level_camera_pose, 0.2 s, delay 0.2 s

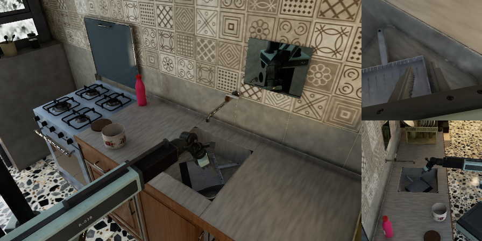R 136 929 897, 49 87 7, 14 0 -99, 33. Camera 1816, -2 57 82, 100 4 0
R534732474549587507514500401033

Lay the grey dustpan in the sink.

R534720474549587507514500401033
